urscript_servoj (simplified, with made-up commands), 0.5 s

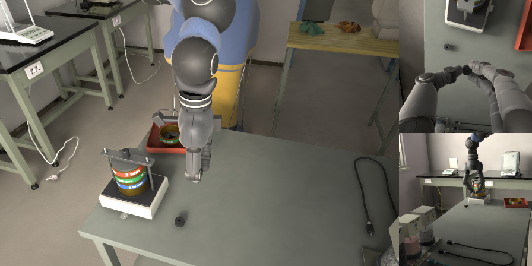R joints 123 -8 -135 71 -52 46 -14, 880 158 125, -1 0 -100, -99 -10 1, 11, tips 0 -17 176, 15 16 178, -15 17 178. Torso joints 458. Base. Camera 1289 267 580, -75 -19 -63, -24 97 -1
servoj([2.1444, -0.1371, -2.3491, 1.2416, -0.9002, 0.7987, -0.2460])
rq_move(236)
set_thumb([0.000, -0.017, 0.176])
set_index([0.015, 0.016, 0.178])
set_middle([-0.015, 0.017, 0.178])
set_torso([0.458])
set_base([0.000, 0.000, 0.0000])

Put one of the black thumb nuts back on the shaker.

servoj([2.2843, -0.1617, -2.5539, 1.3226, -0.5763, 0.9160, -1.0731])
rq_move(255)
set_thumb([0.000, -0.005, 0.171])
set_index([0.015, 0.007, 0.174])
set_middle([-0.015, 0.007, 0.175])
set_base([0.000, 0.000, 0.0003])
